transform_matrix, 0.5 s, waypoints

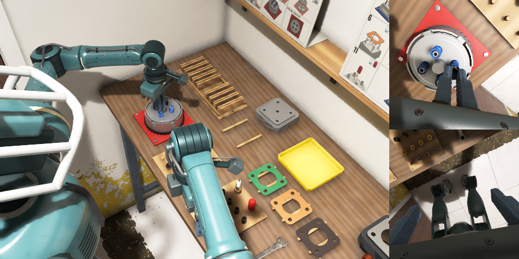R 349 -49 288, 0 0 -100, 0 -100 0, 110. L 400 435 104, 2 1 -100, -75 -66 -2, 9. Base. Camera 214 -482 1047, 21 63 -75, 95 -32 0
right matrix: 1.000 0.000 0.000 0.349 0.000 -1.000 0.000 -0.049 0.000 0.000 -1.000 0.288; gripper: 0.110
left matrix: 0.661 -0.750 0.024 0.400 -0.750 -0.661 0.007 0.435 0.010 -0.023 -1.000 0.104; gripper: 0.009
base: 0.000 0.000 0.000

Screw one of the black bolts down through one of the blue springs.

right matrix: 1.000 0.000 0.000 0.349 0.000 -1.000 0.000 -0.048 0.000 0.000 -1.000 0.288
left matrix: 0.661 -0.750 0.025 0.400 -0.750 -0.661 0.008 0.435 0.011 -0.024 -1.000 0.108; gripper: 0.000
